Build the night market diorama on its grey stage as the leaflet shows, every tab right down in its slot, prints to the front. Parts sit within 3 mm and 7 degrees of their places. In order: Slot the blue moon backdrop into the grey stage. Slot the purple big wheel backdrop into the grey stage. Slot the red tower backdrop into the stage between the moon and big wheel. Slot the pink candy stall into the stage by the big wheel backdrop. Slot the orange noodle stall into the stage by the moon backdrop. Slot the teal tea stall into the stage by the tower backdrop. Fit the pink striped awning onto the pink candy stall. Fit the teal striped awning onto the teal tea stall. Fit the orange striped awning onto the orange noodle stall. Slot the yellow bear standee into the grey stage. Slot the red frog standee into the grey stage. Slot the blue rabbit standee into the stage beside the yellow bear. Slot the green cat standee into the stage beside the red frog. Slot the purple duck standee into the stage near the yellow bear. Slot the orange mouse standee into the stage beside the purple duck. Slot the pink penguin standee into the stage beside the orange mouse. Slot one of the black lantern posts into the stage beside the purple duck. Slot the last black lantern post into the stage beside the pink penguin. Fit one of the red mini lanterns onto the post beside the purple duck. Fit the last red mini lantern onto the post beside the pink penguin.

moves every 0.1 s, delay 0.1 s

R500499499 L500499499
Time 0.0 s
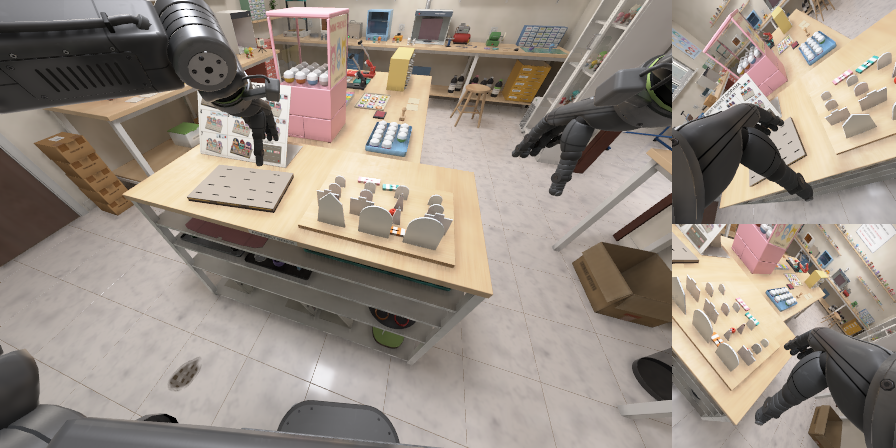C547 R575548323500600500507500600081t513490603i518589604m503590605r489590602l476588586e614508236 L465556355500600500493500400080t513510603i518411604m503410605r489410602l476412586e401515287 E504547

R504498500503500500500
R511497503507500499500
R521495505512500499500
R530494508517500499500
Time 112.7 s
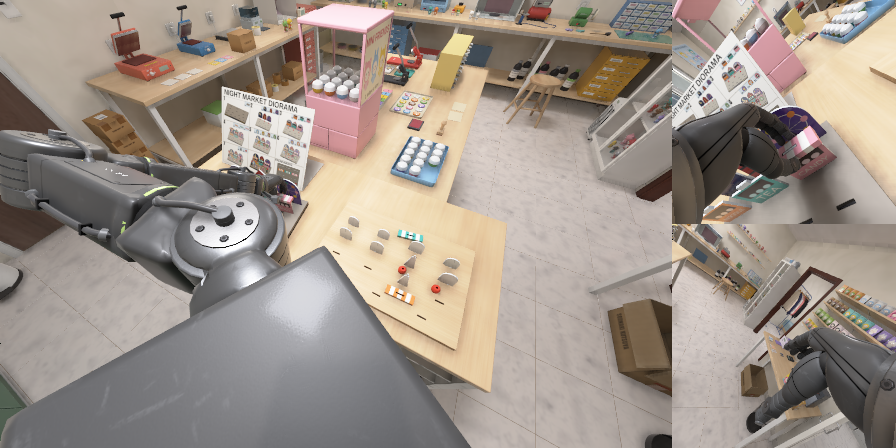C554 R637541217532592521577461550081t513490603i518589604m503590605r489590602l476588586e576531130 L453638382507598518471519406028t512481605i520441606m505440606r492464547l482465543e404554307 E557554

L503474498r500502506l501502505
L508470498l500501503
L517473496l500500503
L528479493499500501500r500500502l500500502
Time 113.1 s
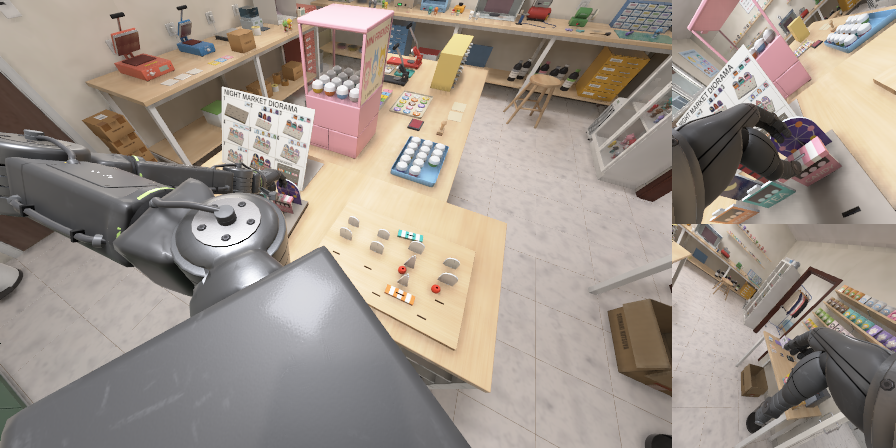C554 R637541217532592521577461550081t513490603i518589604m503590605r489590602l476588586e576531130 L454631381508598519472521406034t512484605i520437606m505437606r492466552l482467547e403549306 E557554

L544490489498500501500r500500502
L559500485497501501500
L570507482497501501500l501500501
L576511481497501501500
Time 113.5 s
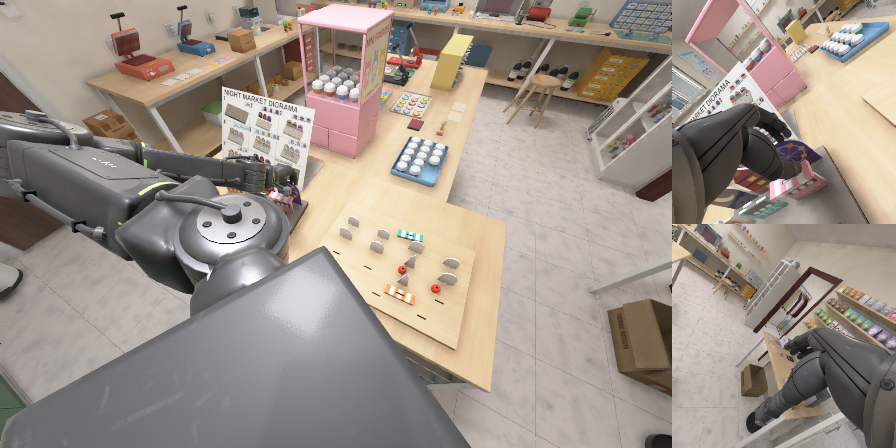C554 R637541217532592521577461550081t513490603i518589604m503590605r489590602l476588586e576531130 L469627378507598517472519406034t512484605i520437606m505437606r492466555l482467549e407548315 E557554

L579512480497501501500
L580513479497501502500
L581513479497500502500
L581513479497500502500
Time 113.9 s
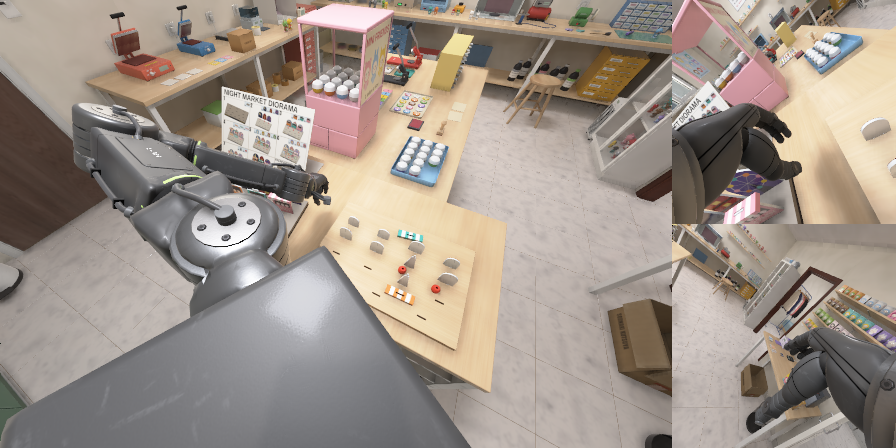C554 R637541217532592521577461550081t513490603i518589604m503590605r489590602l476588586e576531130 L494632371505599514471515406034t512484605i520437606m505437606r492466555l483467550e423554335 E557554

L581513479497501501500
L580513479497501501500
L580512478497501501500
L580512478497501501500
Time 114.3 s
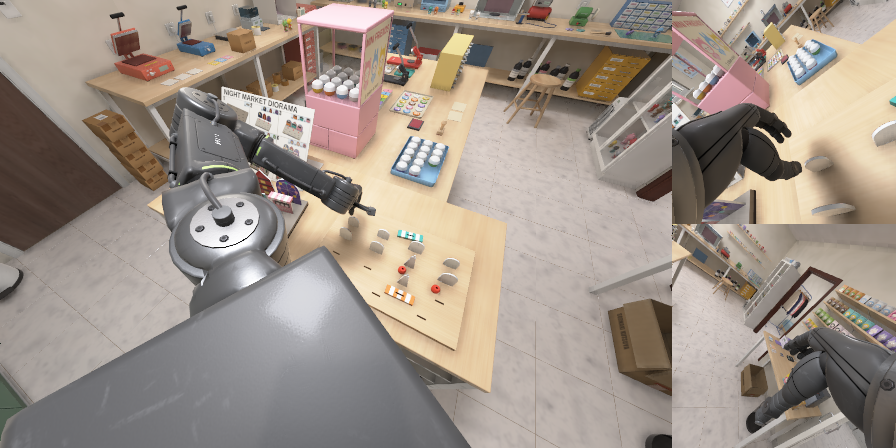C554 R637541217532592521577461550081t513490603i518589604m503590605r489590602l476588586e576531130 L520636365504599510470511405034t512484605i520437606m505437606r492466555l483467550e450557351 E557554

L580512478497501501500e593508515
L579514478497501501500
L569516481497500501500
L555518484
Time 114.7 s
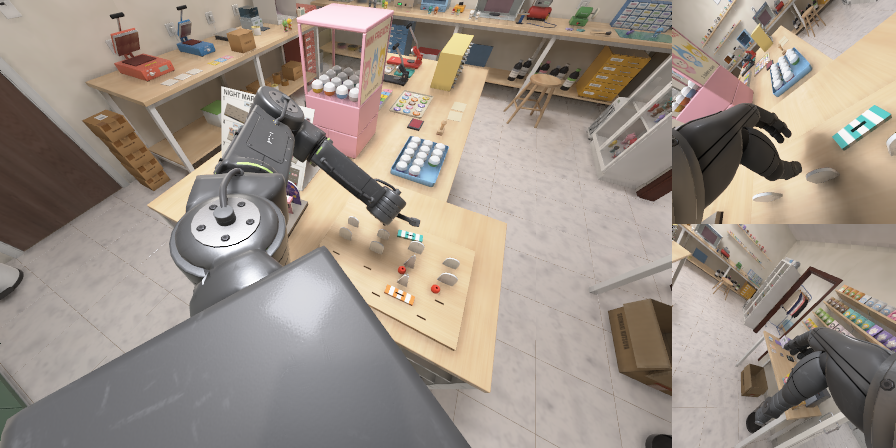C554 R637541217532592521577461550081t513490603i518589604m503590605r489590602l476588586e575531130 L546641358502600507469507405034t512484605i520437606m505437606r492466555l483467550e479560355 E557554

L534518489498500500500
L518517494
L507515498
L502513500
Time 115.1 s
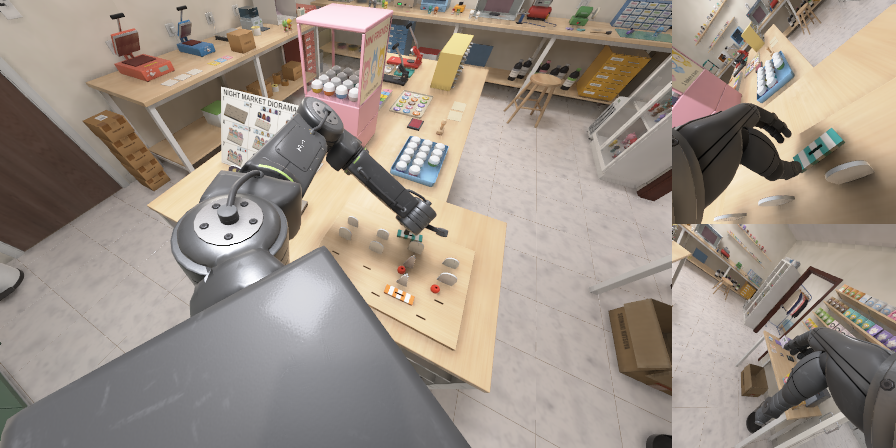C554 R637541217532592521577462550081t513490603i518589604m503590605r489590602l476588586e575532130 L557647355501600505470505405034t512484605i520437606m505437606r492466555l483467550e489564353 E557554

L499509500
L499506500
hold
hold
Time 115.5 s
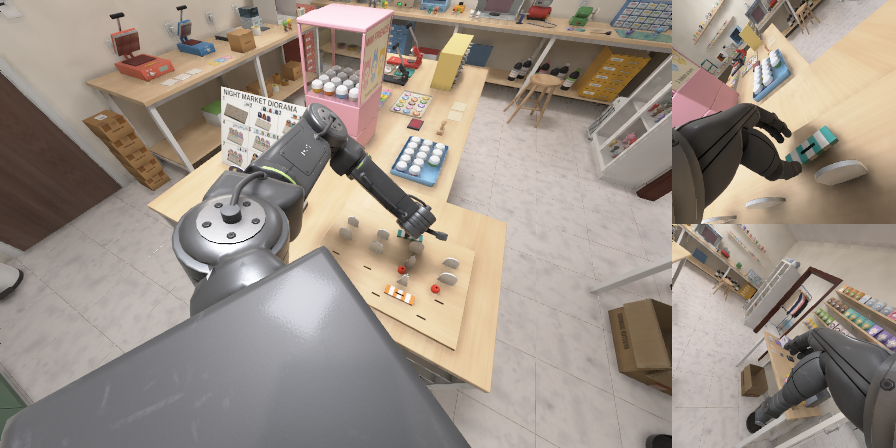C554 R637541217532592521577461550081t513490603i518589604m503590605r489590602l476588586e575531130 L558650355501600504469505405034t512484605i520437606m505437606r492466555l483467550e490566352 E557554

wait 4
L498499500
hold
hold
hold
L498504500
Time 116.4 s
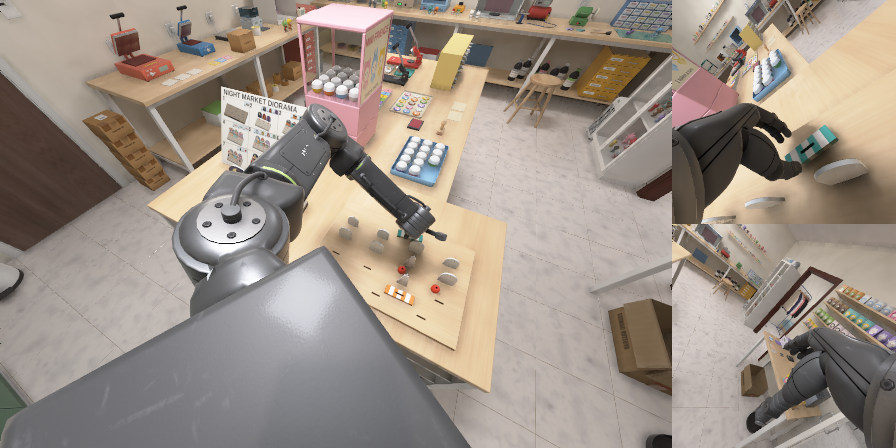C554 R637541217532592521577461550081t513490603i518589604m503590605r489590602l476588586e575531130 L558650355502600505469505405034t512484605i520437606m505437606r492466555l483467550e490566352 E557554

L498509499
L498513499
L499514499
L499513500e507506497
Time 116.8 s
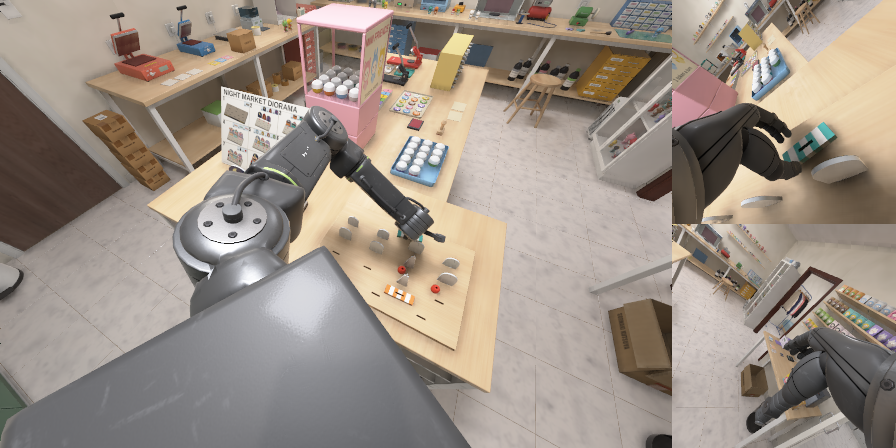C554 R637541217532592521577461550081t513490603i518589604m503590605r489590602l476588586e575531130 L557653355501600505469505405034t512484605i520437606m505437606r492466555l483467550e490568352 E557554

L499510500e506503498
L499507500
L499504500
hold
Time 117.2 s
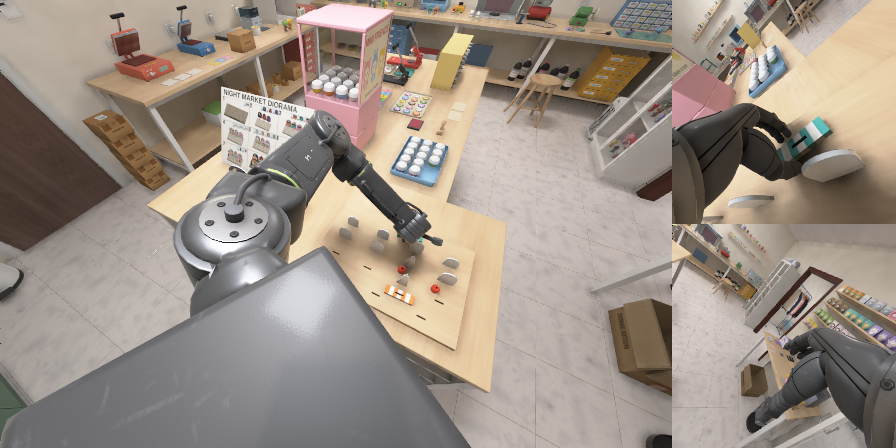C554 R637541217532592521577461550081t513490603i518589604m503590605r489590602l476588586e575531130 L557656355501600505469505405034t512484605i520437606m505437606r492466555l483467550e492569351 E557554

hold
hold
Lt501496500i500505500m500504500
Lt501494500i500507500m500506500
Li500507500m500506500
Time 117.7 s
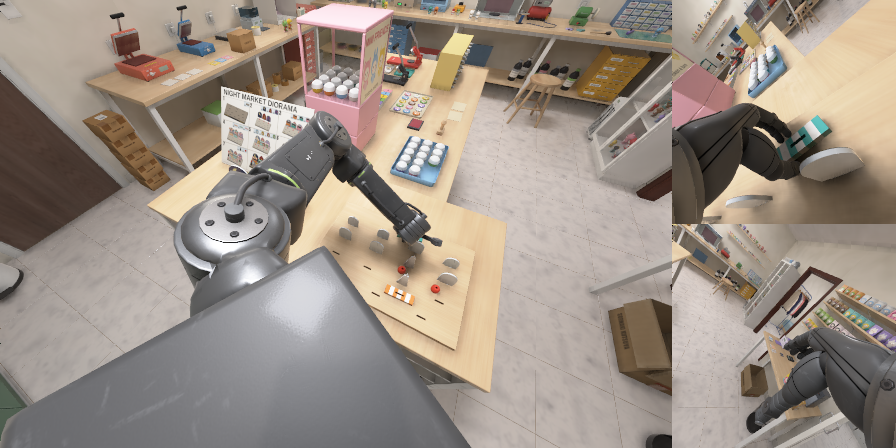C554 R637541217532592521577461550081t513490603i518589604m503590605r489590602l476588586e575531130 L557657355501600505469505405033t512484605i520438606m505437606r492466555l483467550e492569351 E557554

Lt500495499i500507499m500506499
Lt500499499i500503499m500506499
Lm500506500
Lt501493499i499504499m500502499
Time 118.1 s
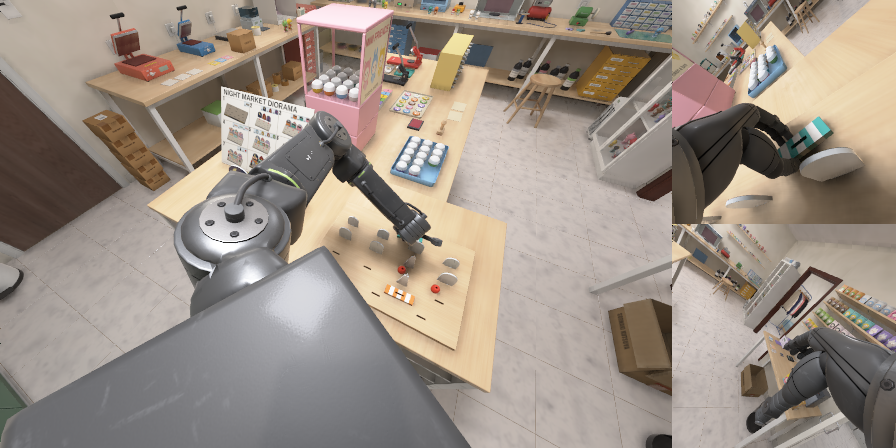C554 R637541217532592521577461550081t513490603i518589604m503590605r489590602l476588586e575531130 L557657355501600505469505405023t512481604i521445605m505445605r492466555l483467550e492569351 E557554

Lt501486497i499506498m500503498r500500498l500500498
Lt502481495i499508498m500505497
L499498499t501483496r500500497
L499495499l500500498
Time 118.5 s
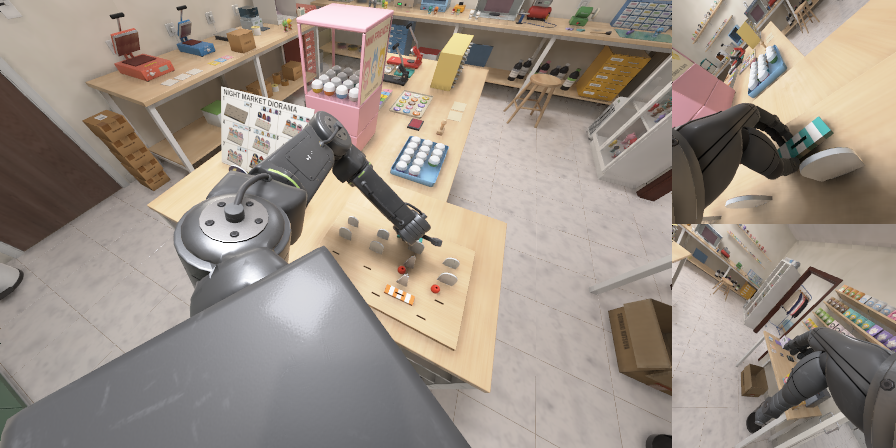C554 R637541217532592521577461550081t513490603i518589604m503590605r489590602l476588586e575531130 L557657355501600505469505405021t513479604i521445605m506445605r492466553l482467548e492569351 E557554

L499491500m499507497r500500498
L499488500t502485496i498509498r500500498l501500498
L499486500
L499484500r500500498l500499498
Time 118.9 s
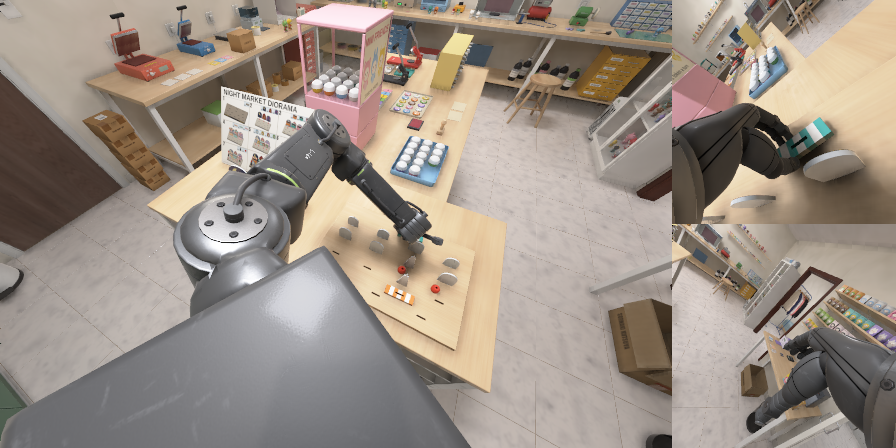C554 R637541217532592521577461550081t513490603i518589604m503590605r489590602l476588586e575531130 L557654355502600505469505405021t512479604i520445606m505445605r492466551l483467546e491567352 E557554

L499484500500499500500
L499486499i499509497m500506498r500500498l500500498
L499490500
L499493500r500499498l500499499
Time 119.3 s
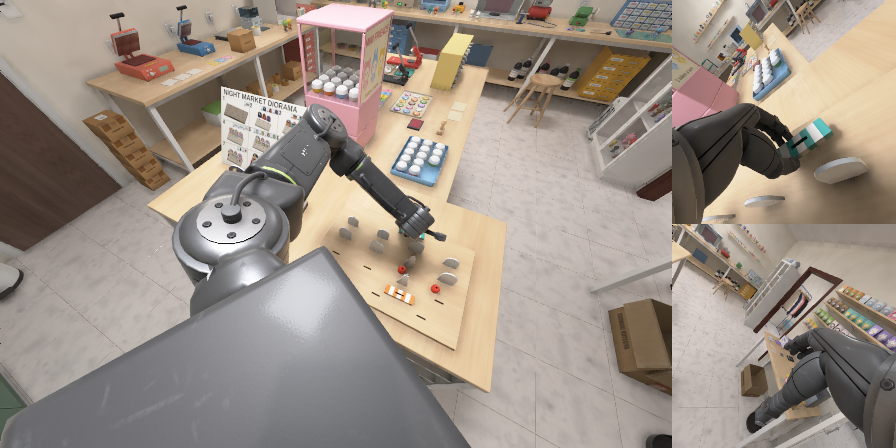C554 R637541217532592521577461550081t513490603i518589604m503590605r489590602l476588586e575531130 L557650355501600505470505405021t513479604i520446606m505445605r492466549l482466544e489565353 E557554

hold
hold
hold
Lr499499500
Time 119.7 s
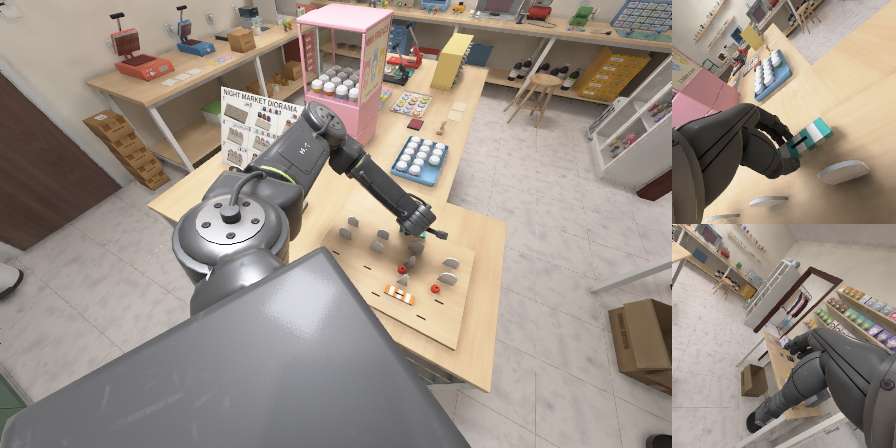C554 R637541217532592521577461550081t513490603i518589604m503590605r489590602l476588586e575531130 L557648355501600505470505405021t513479604i520446606m505445605r491465548l482465543e489565353 E557554

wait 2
L498491500500501500500
L496481500500502500500
L491471502500504500500e484483505
L483466504500506499500e472480506
L467465509500509499500e451479506
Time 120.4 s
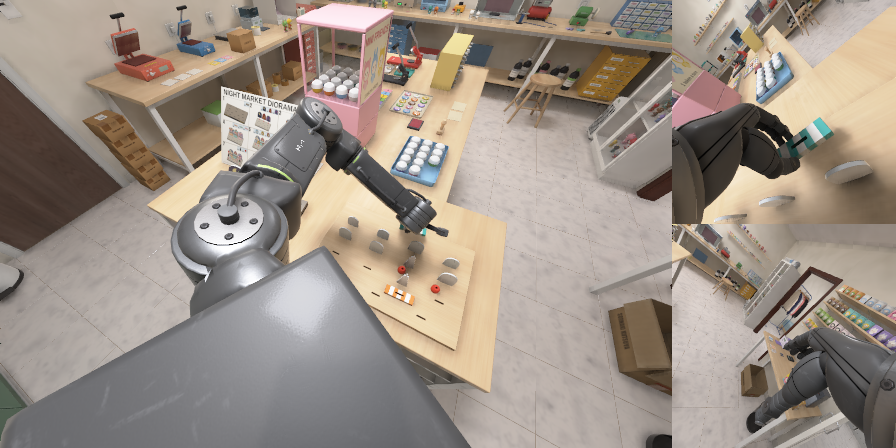C554 R637541217532592521577461550081t513490603i518589604m503590605r489590602l476588586e575532130 L556642355502600505467505406021t513479604i520446606m505445605r491465548l482465543e484561354 E557554

L451466513499513499500e430481502
L436473517499516499500e410485494
L425480520499518499500
L418486522499518499500
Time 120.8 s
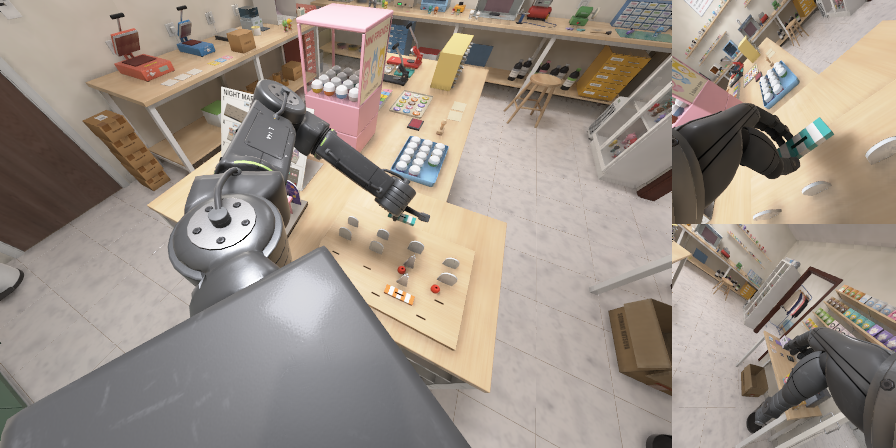C554 R637541217532592521577461550081t513490603i518589604m503590605r489590602l476588586e575532130 L540632360503600504454505411021t513479604i520446606m505445605r491465548l482465543e457555353 E557554

L415488522499518499500
L414490522499515499500e403502443
L414490522499512499500e416500438
L414490523499509499500
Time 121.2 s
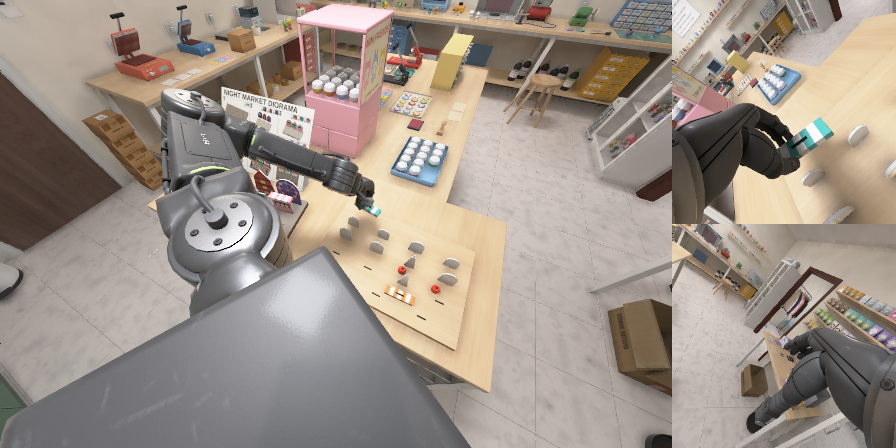C554 R637541217532592521577461550081t513490603i518589604m503590605r489590602l476588586e576532130 L514629367504600501438504422021t513479604i520446606m505445605r491465548l482465543e425555337 E557554

L414490524
L413489524500502499500
L413489524500498500500e474463461
L413488525500495500500e483459468
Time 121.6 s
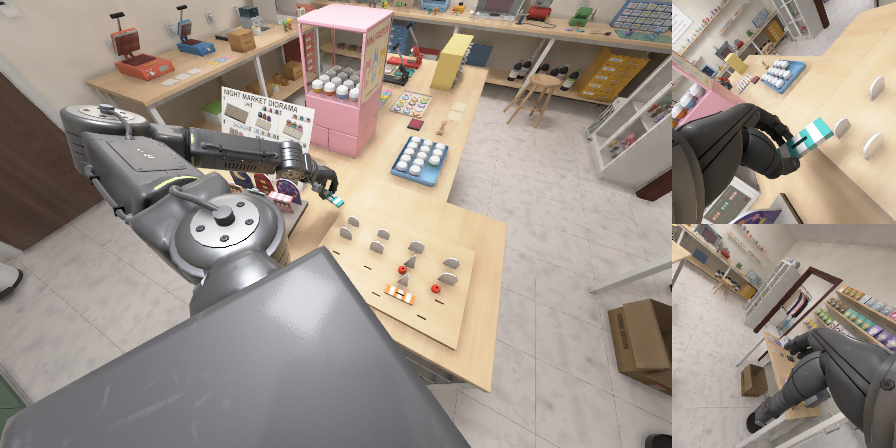C554 R637541217532592521577461550081t513490603i518589604m503590605r489590602l476588586e576531130 L486626375506600499434503425021t513479604i520446606m505445605r491465548l482465543e411547321 E557554

L413488525500492500500e488469473
L413488526500488500500e485487469
L414489525500485499500
L415493523500484499500
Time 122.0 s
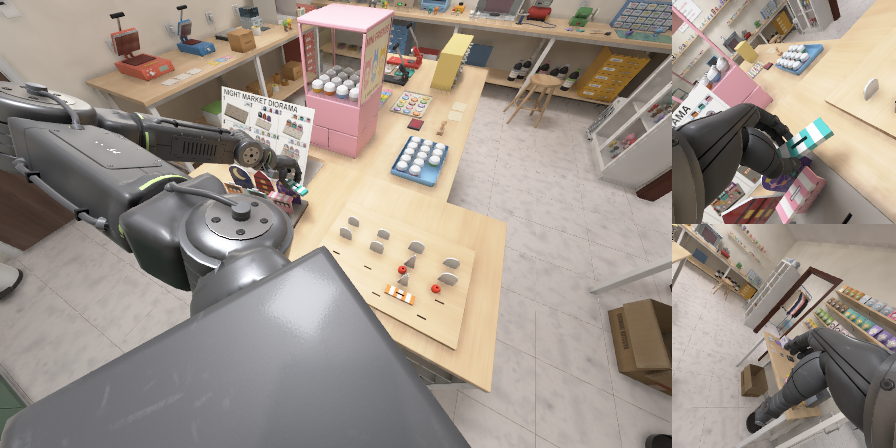C554 R637541217532592521577461550081t513490603i518589604m503590605r489590602l476588586e576531130 L458622383506600500441503419021t513479604i520446606m505445605r491465548l482465543e406541311 E557554

L419499521499483499500
L430510518499484499500
L443522514499486500500
L462529509500490500500
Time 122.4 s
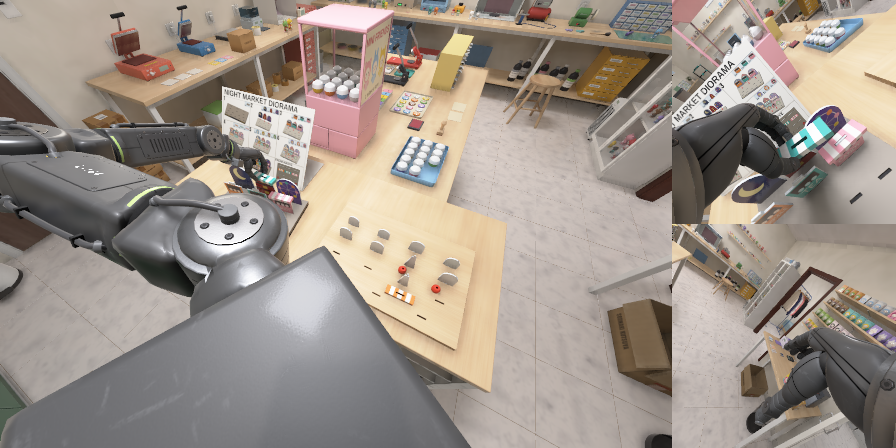C554 R637541217532592521577461550081t513490603i518589604m503590605r489590602l476588586e576531130 L433623390508600500457503410021t513479604i520446606m505445605r491465548l482465543e403549305 E557554

L477531506500493501500
L489526503
L496520501500498501500
L499512500
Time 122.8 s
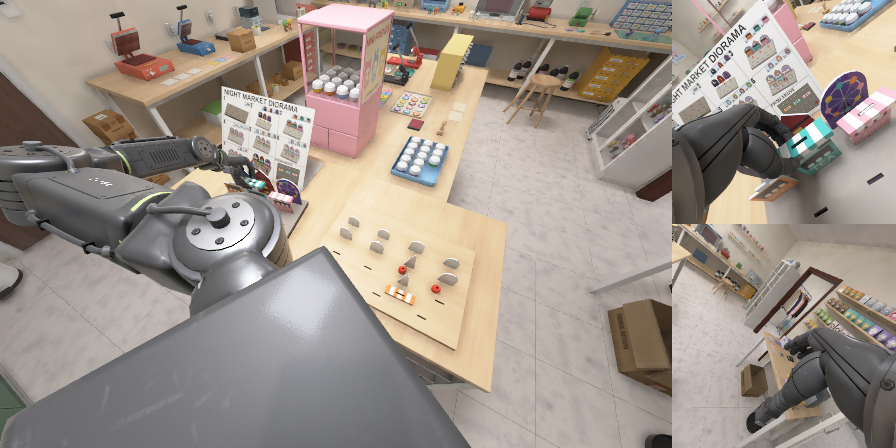C554 R637541217532592521577461550081t513490603i518589604m503590605r489590602l476588586e576531130 L425632392508600500464503407021t513479604i520446606m505445605r491465548l482465543e404555306 E557554

L500507499
hold
hold
hold
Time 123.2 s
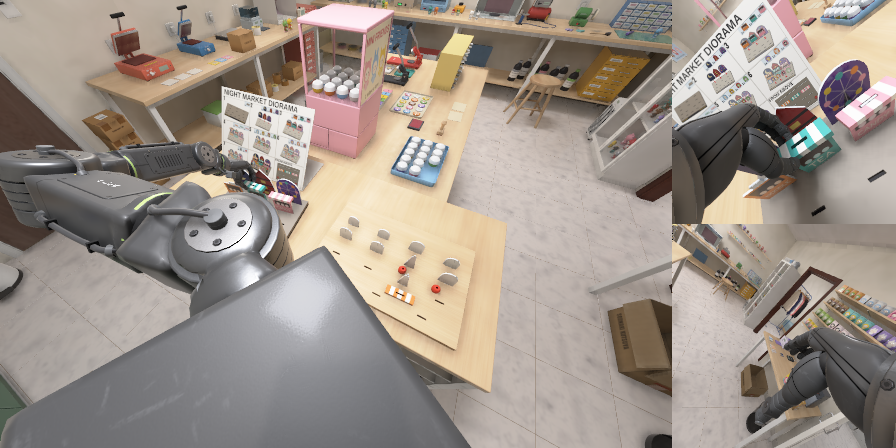C554 R637541217532592521577461550081t513490603i518589604m503590605r489590602l476588586e576531130 L425635392507600500465503407021t513479604i520446606m505445605r491465548l482465543e404556307 E557554

hold
hold
hold
L501499499
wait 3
L501501500500499500500
L501503500500498500500
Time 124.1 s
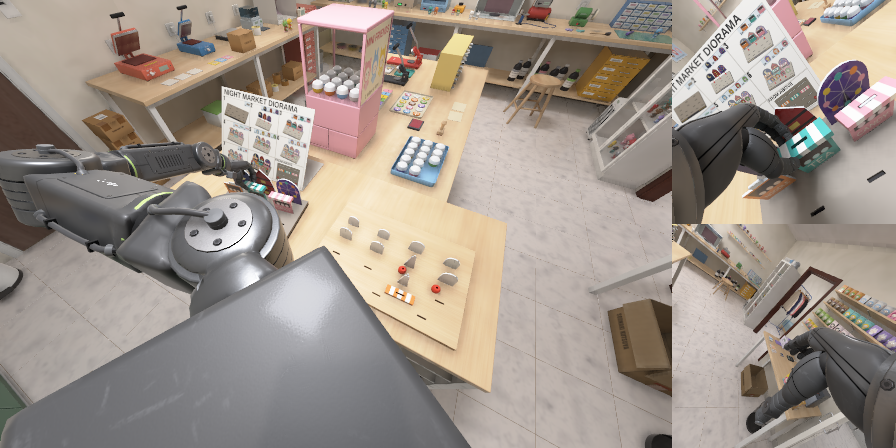C554 R637541217532592521577461550081t513490603i518589604m503590605r489590602l476588586e576531130 L425635392507600500465503407021t513479604i520446606m505445605r491465548l482465543e404556307 E557554

L501504500500498500500
L500504500
L500503500
L500504500
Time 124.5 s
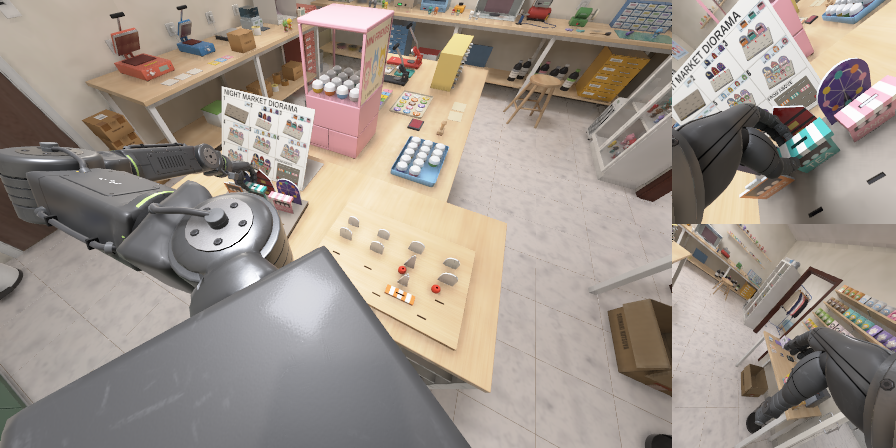C554 R637541217532592521577461550081t513490603i518589604m503590605r489590602l476588586e576531130 L425636392507600500466503406021t513479604i520446606m505445605r491465548l482465543e404556308 E557554

L500505500
L500506499
L500506499
L500506499
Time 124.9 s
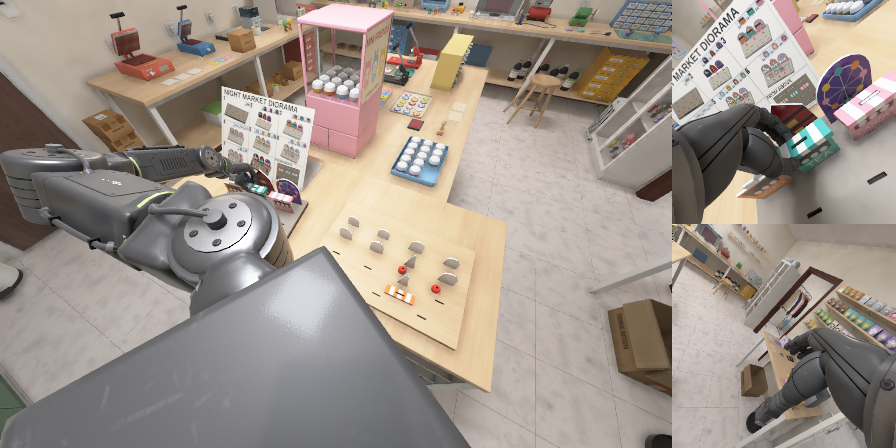C554 R637541217532592521577461550081t513490603i518589604m503590605r489590602l476588586e576531130 L425638392507600501466503406021t513479604i520446606m505445605r491465548l482465543e404557308 E557554

hold
L500503499
hold
L500501500
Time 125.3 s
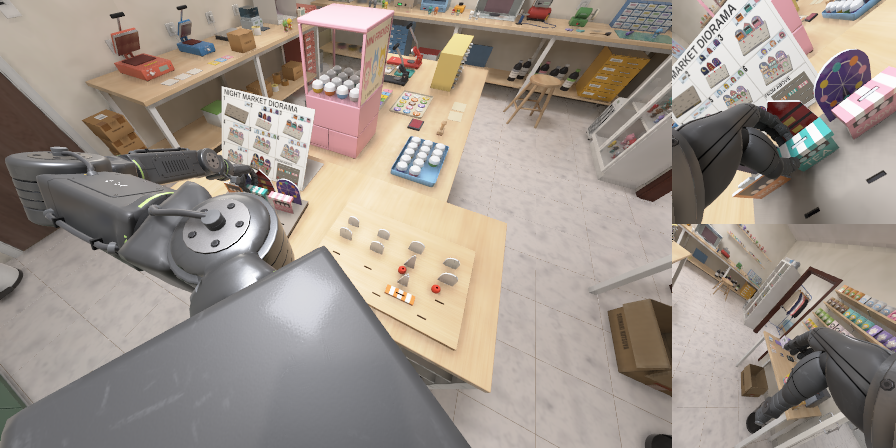C554 R637541217532592521577461550081t513490603i518589604m503590605r489590602l476588586e576531130 L425639392507600501466503406021t513479604i520446606m505445605r491465548l482465543e405558308 E557554

hold
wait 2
L500500499502500499500t501492498i499504499m500503499
L500499498505500498500t499500500i500501500m500501500
L499499498508500497500t500501500i500499500m500499500
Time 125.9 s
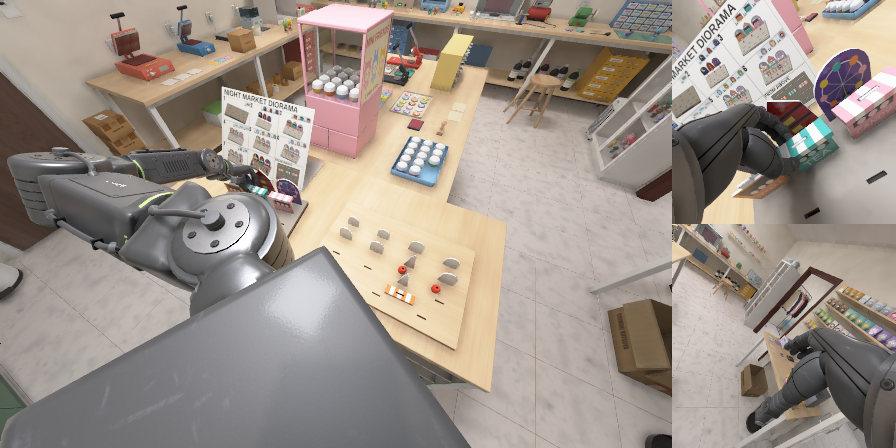C554 R637541217532592521577461550081t513490603i518589604m503590605r489590602l476588586e576531130 L425639392508600502466504406022t512480604i520445606m506445605r491465548l482465543e404559307 E557554

L499498497510500496500t500501500i500498500m500498500
L499498497510500496500t500501500i500497500m500497500
L499496497509500496500t500502500i500497500m500497500
L500488498t500504500i500494500m500495500r500501502l500500501
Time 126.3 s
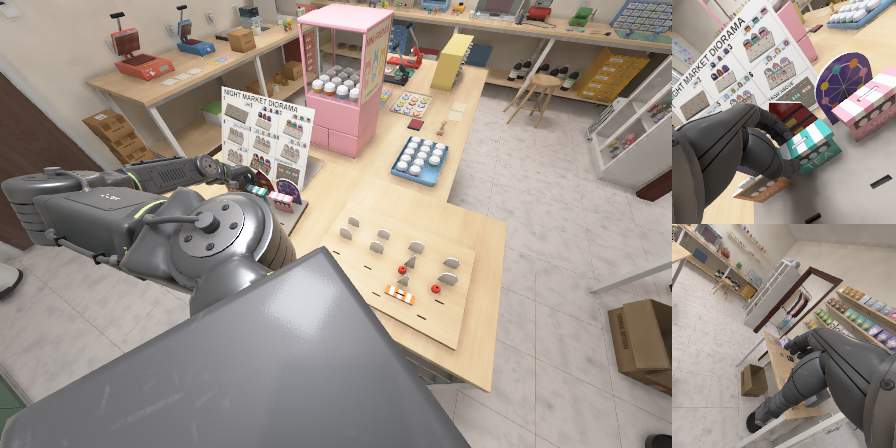C554 R637541217532592521577461550081t513490603i518589604m503590605r489590602l476588586e576531130 L425639392512599512467515407026t512482605i520443606m506442605r491465548l482465543e403565301 E557554

L500480498504500499500t500503500r500501505l501502503
L503477497502503500500t500501500m500497500l500502504
L507477494501506500500l500501502
L516482488500513500500r500500502l500500501
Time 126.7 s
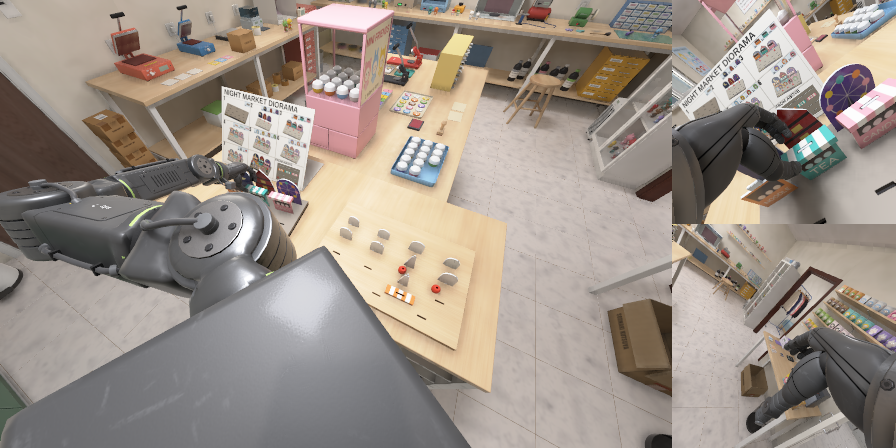C554 R637541217532592521577461550081t513490603i518589604m503590605r489590602l476588586e576531130 L426633391513598516466520408034t512484605i520437606m506438605r491466552l482467547e401563297 E557554

L526486481499520500500r500500502l500500501
L538491472498529500500
L548495466498536500500r500500502l500500501
L555497461498540500500l501500501
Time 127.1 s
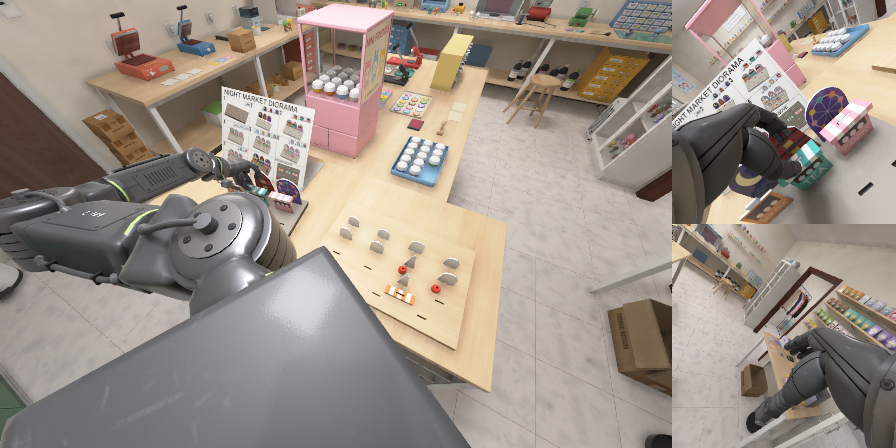C554 R637541217532592521577461550081t513490603i518589604m503590605r489590602l476588586e576531130 L435629385516598511445518418034t512484605i520437606m506438605r491466554l482467548e401566294 E557554

L558498459498543500500l501500501
L559498458498544501500l500500501
L559498458498544501500l500500502
L559498458498544501500
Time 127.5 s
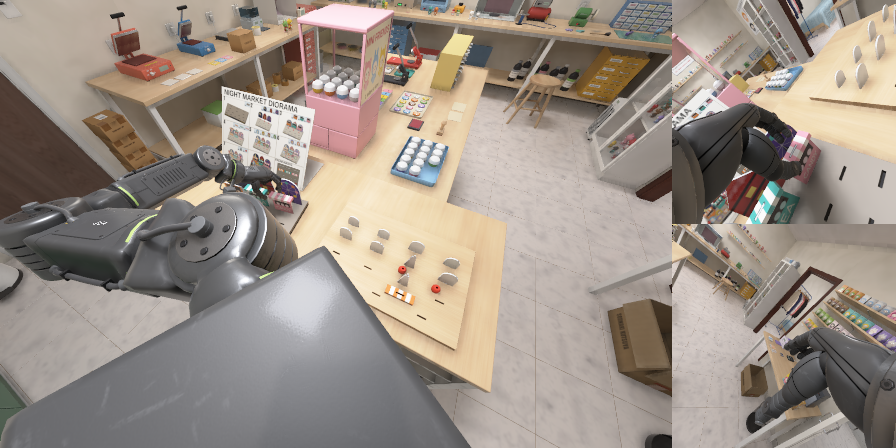C554 R637541217532592521577461550081t513490603i518589604m503590605r489590602l476588586e576531130 L453629372517598502414516451034t512484605i520437606m506438605r492466555l482467549e402569296 E557554

L559498458498543501500
L559498458498544501500
L559498457499544501500
L560498457499544502500
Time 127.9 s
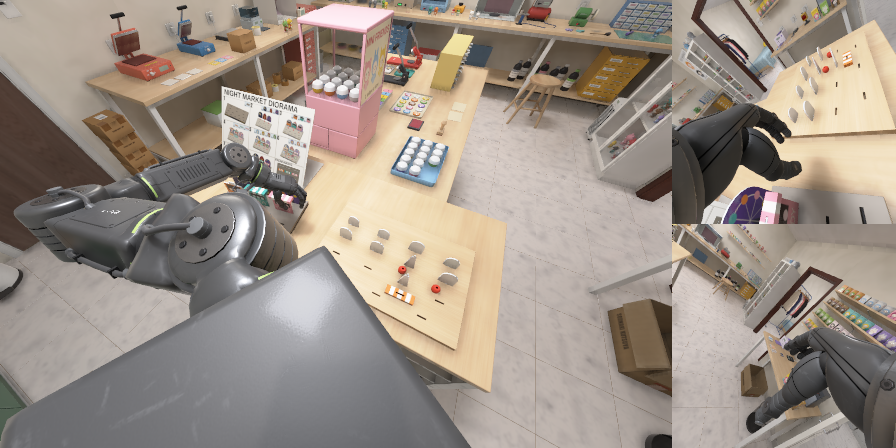C554 R637541217532592521577461550081t513490603i518589604m503590605r489590602l476588586e576531130 L472628358514599493401514497034t512484605i520437606m506438605r492466555l482467550e405568306 E557554

L559499457499543502500
L559499457500543502500
L559498457500543502500e542478566
L559498457500543502500e554469571
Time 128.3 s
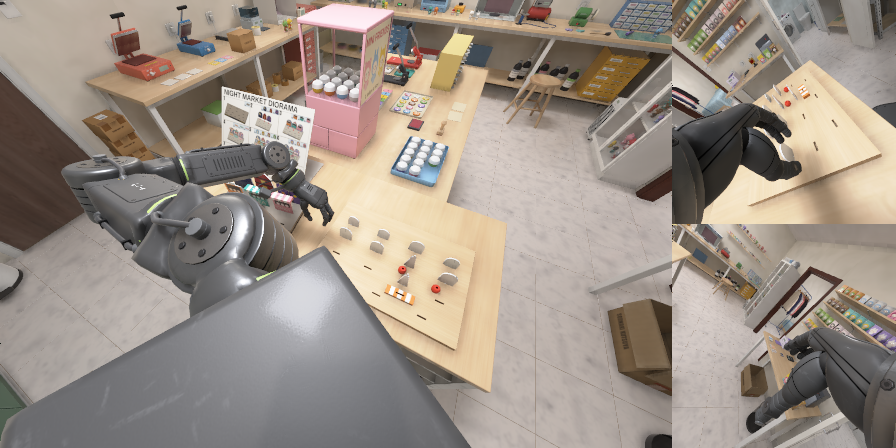C554 R637541217532592521577461550081t513490603i518589604m503590605r489590602l476588586e576531130 L491628345507599488410511543034t512484605i520437606m506438605r492466555l482467550e414564323 E557554

L559498456500544502500e569467573
L559499455500544501500
L560499453500544501500
L560499453500543501500
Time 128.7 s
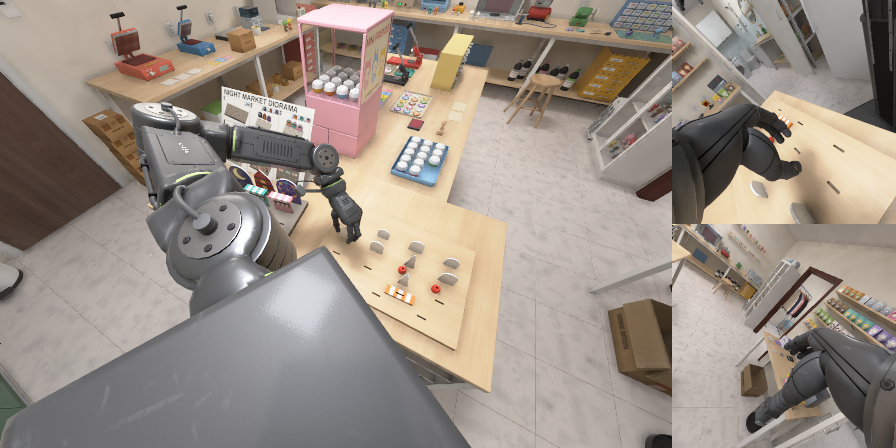C554 R637541217532592521577461550081t513490603i518589604m503590605r489590602l476588586e576531130 L510627331498599487441509580034t512484605i520437606m506438605r492466555l482467550e437555345 E557554

L560499453501543500500
L559499454501543500500
L559501454501543500500
L558508455502542500500
